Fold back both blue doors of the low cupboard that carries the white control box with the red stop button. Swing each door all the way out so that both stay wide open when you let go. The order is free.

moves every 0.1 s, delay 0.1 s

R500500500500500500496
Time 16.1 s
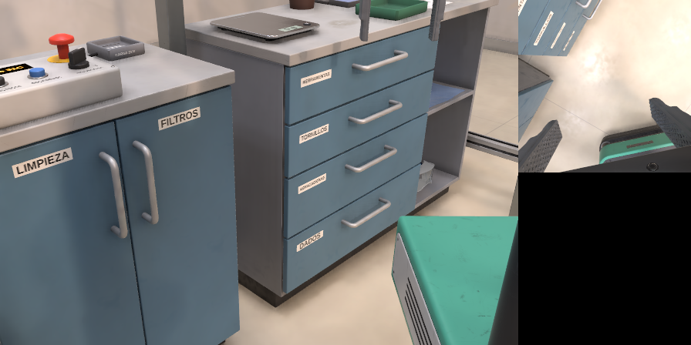C528 R561558491500600500600500498110e574481399

R496500497501499500500
R490501494503497500485
R477502485506494500500
R465504476510491500485
R456507467513489501500
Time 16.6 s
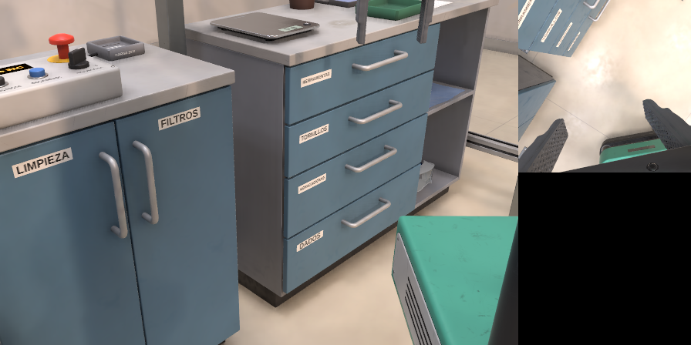C528 R552559485500600509600500507084e571474392

R453509464514487502485
R454512462514487502500
R455514463513487503485
R456515462513487503500
R455516462513487504488
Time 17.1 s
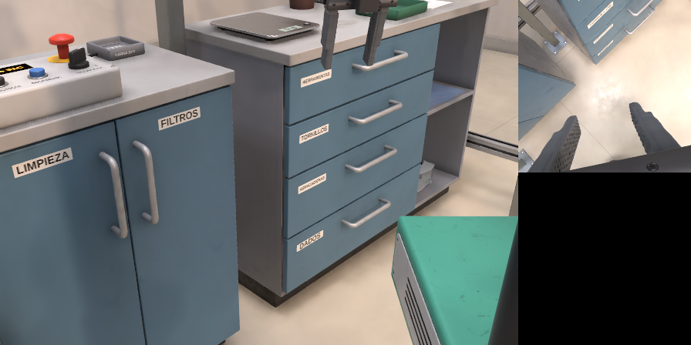C528 R532564469493596529597500525060e569462370

R455518461513487505500
R455519462513488505500
R455520463512487506500
R454520463512487506500
R455521464512487507500
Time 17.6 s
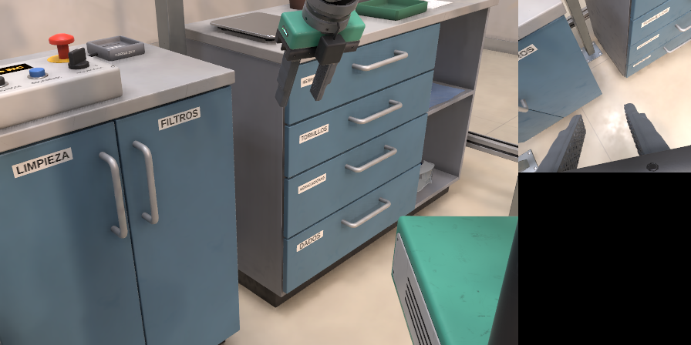C528 R511573452478587545590500545051e569460358

R453522464512487508500
R452523466512487508500
R451523468511487509500
R450524470511486509500
R449525474511487510500
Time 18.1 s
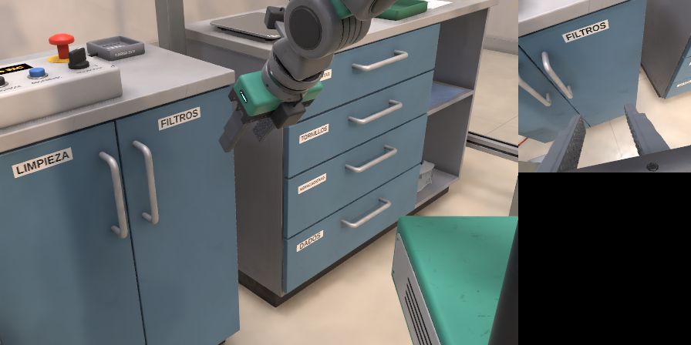C528 R489584436458573554578500562051e562464358

R446526478511487510500
R444527483510487510500
R445525492509487510500
R449523501508488510500
R459517508507490509500
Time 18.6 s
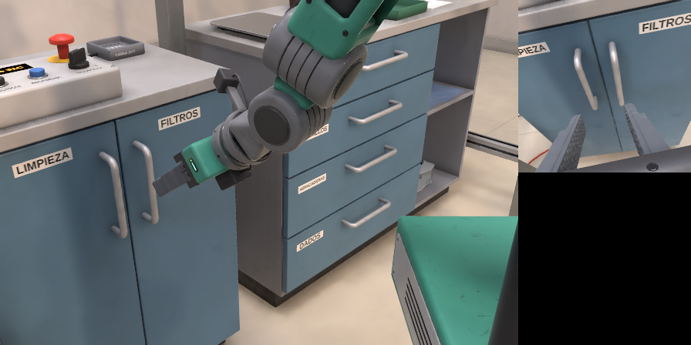C528 R461597429435555553563500578051e544477365

R471512510505493507500
R485506508502496504500
R494502505501498502500
R499500503
hold
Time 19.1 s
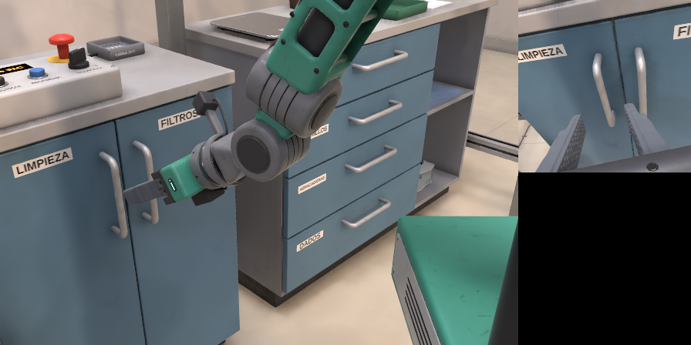C528 R456599432430550551559500581051e540483371

hold
R489509508500501500500
R478517516500502500488
R466525524
R464523527500502500474
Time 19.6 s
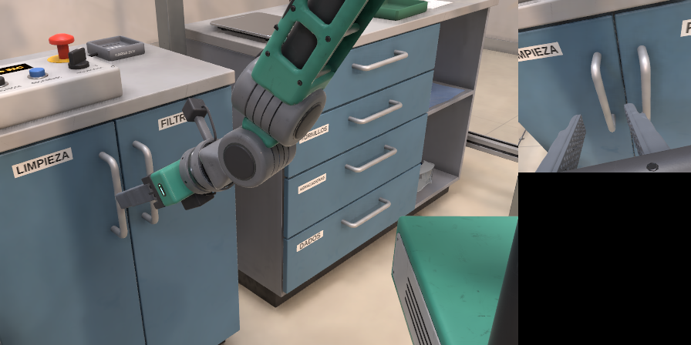C528 R449604436431550552560500580050e534490373

R469518524
R479510517
R490504508
hold
hold
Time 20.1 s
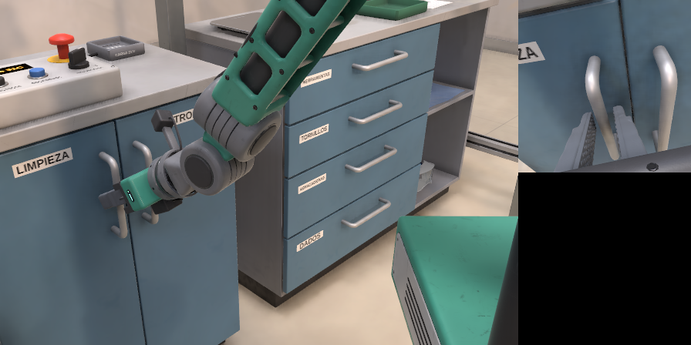C528 R439609444431550553561500579025e529499377

R501500500500501500484
hold
hold
hold
hold
hold
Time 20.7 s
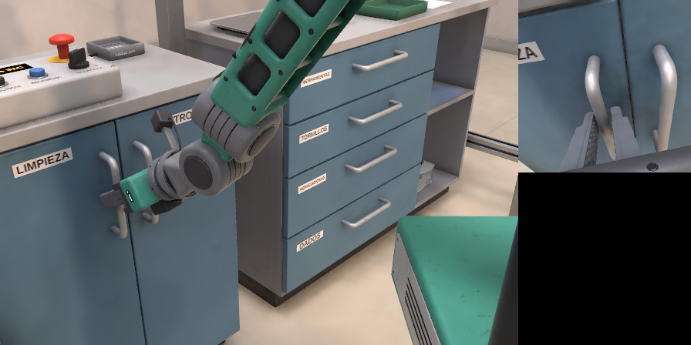C528 R439609444432550553561500579012e529499377

hold
hold
R500500500500500500496
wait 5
R502500497500499500500
R504500492
R508500484500498500500
R513500475500497500500
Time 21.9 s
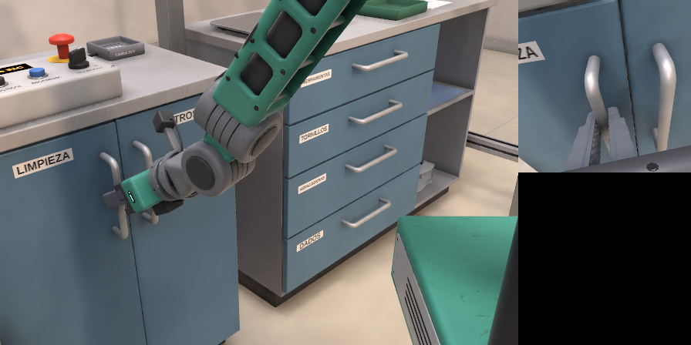C528 R441609442431550553561500579012e529498376

R516500464500496500500
R515500457500495499500
R513500452500495499500
R509500450500495499500
R504500449500495499500
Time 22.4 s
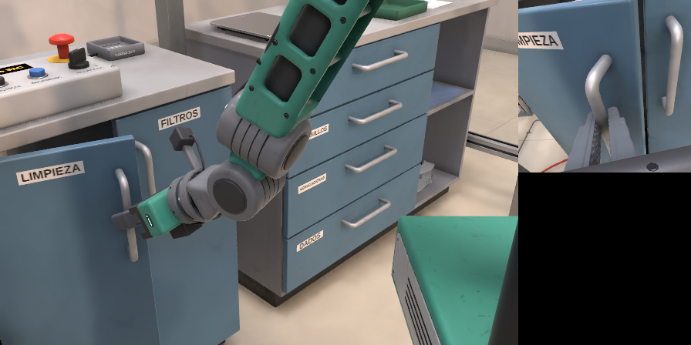C528 R448609422428549548556500583012e532491368

R500500448500495499500
R495500449500495499500
R491500449500494499500
R486500451501495500500
R483500452501495500500
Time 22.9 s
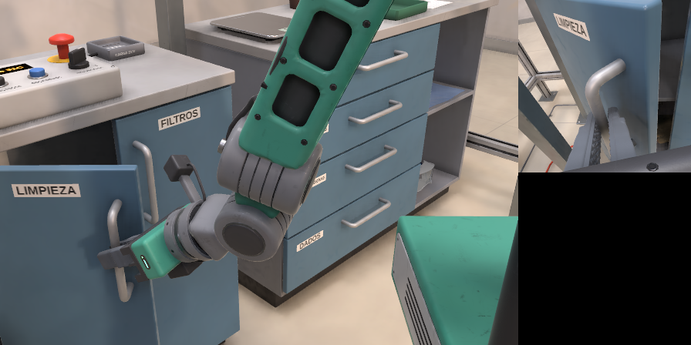C528 R446609396424550542549501587012e529489355

R482500458501495500500
R484501467500496499510
R488501478500497499506
R491501486501498499515
hold
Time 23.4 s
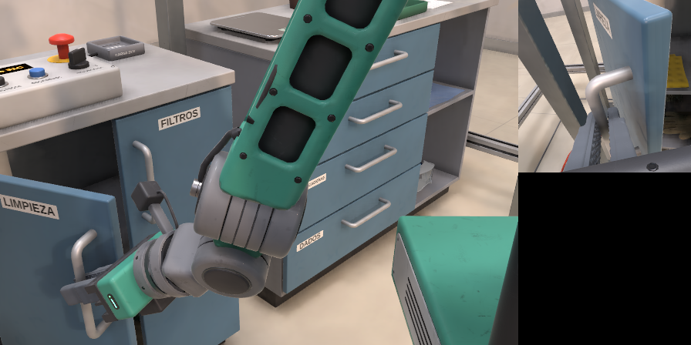C528 R440610383423550539545500589022e527491346

R498499497
hold
R501499499
R507500497
R515500493
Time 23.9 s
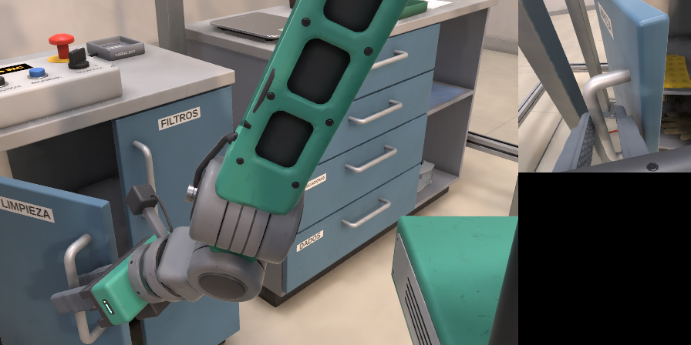C528 R441609383423550539544500590027e527490346

R528500487
R538500486
R545500494500498500500
R544501508500496500500
R535502522500494500500
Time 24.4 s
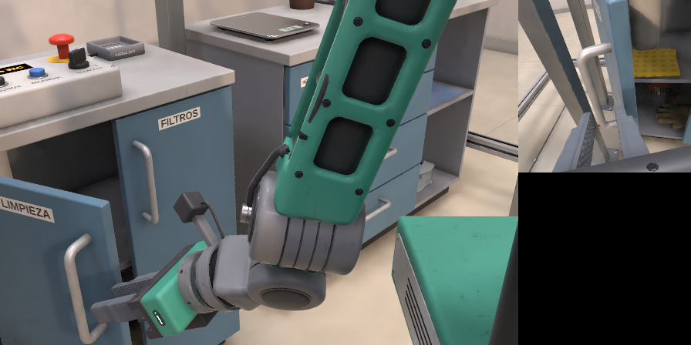C528 R460610381422550536541499591027e532487344

R524503529499493500500
R514501535499493500500
R506498540500492501500
R494495538500492501500
R480495532500493502500
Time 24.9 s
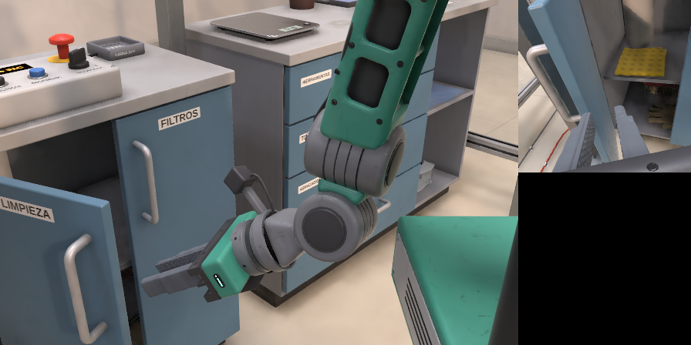C528 R464610396419551528533500594027e541486371

R471497516500495501500
R468500500
R471500484
R475499473
R480499466
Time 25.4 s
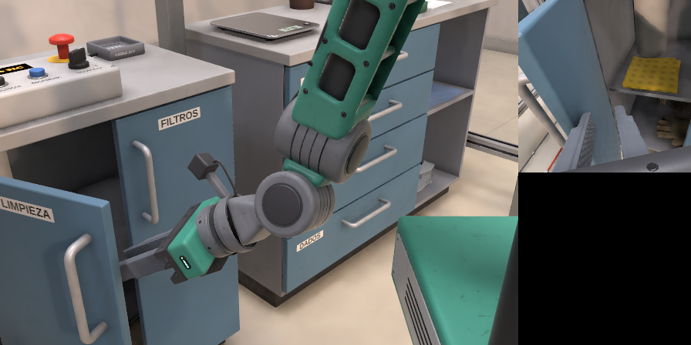C528 R450610393417550525528500596027e536488368

R480499463
R479499464
R478500467
R480500473
R482500478
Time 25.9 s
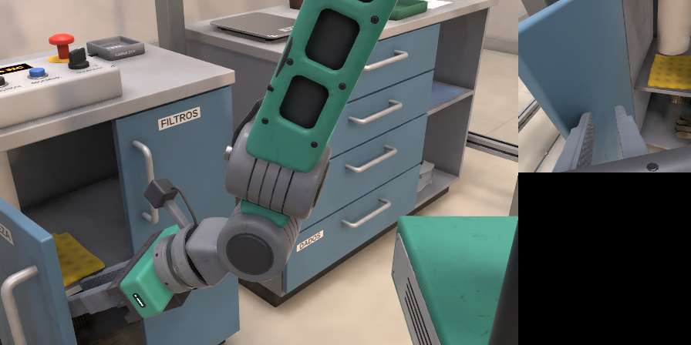C528 R441609379417550525528500596027e529488354

R486500484
R490499490
R495500494
R496500496
hold
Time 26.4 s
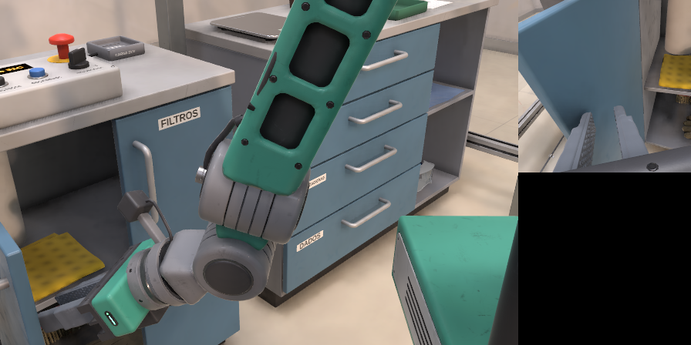C528 R438610375417550526529500596026e527489349

R496500497
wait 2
R501500501
R507500507500499500507
R520500521500501500500
R533500537500505500522
R539500546500509500500
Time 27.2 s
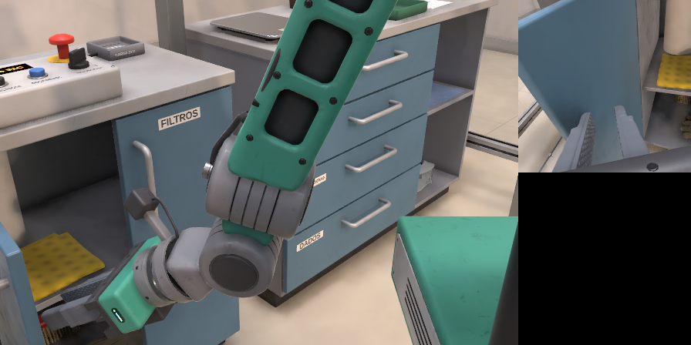C528 R442610379417550526530500595031e529487354

R539500549500512500520
R537500552500514500500
R534500554500516500500
R530500556500517500500
R526500558500517500500
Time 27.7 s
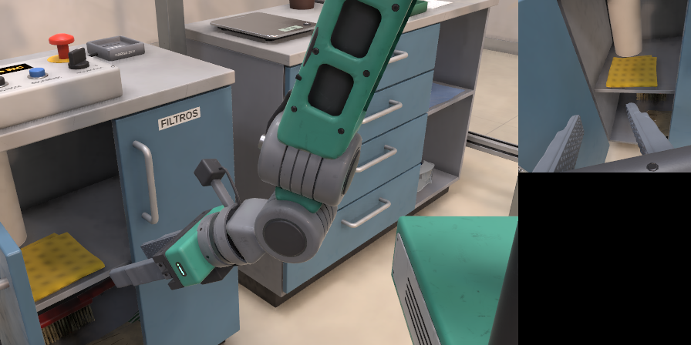C528 R460609403425550542549500587055e534486362

R519500560501517500500e498505515
R512500560501516500500e497506515
R501499561501514500500e496508517
R493500560500511500500e497511520
R481499556500507500500e494513520
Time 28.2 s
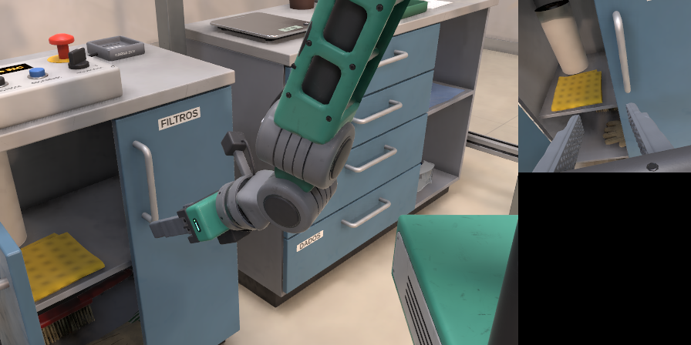C528 R465610434438550560570500572055e534490371

R473499550500504499483
R470499541500502499500
R472499532500501500469
R479500521
R486499513
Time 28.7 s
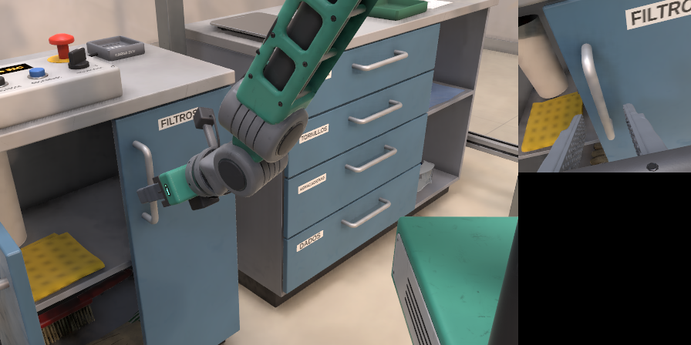C528 R453610453440550563573500569035e531496378

R493499506
hold
hold
R499500500500500500485
hold
hold
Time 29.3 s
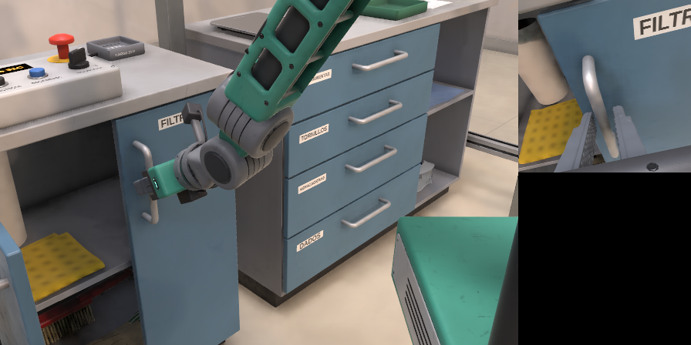C528 R451610455440550563573500569024e530497379

hold
hold
hold
hold
R500499500500500500496
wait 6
R502498498
R506498496500499500500
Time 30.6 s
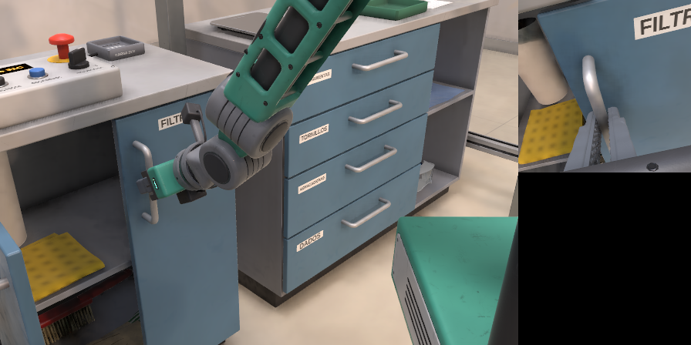C528 R451610454440550563573500569012e530497379

R514498491
R523499485500499500500
R535499481500498500500
R543499481500497500500
R548499483500497500505
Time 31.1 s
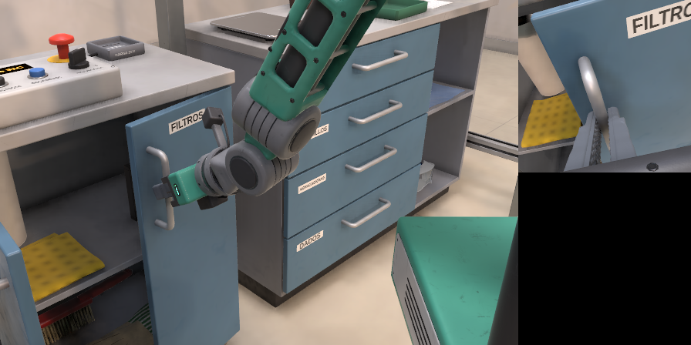C528 R463609448438550561570500572012e536492379

R551499487500498500500
R550499493499498500500
R552500497499498500500
R552500502499498500500
R552501507499498500500
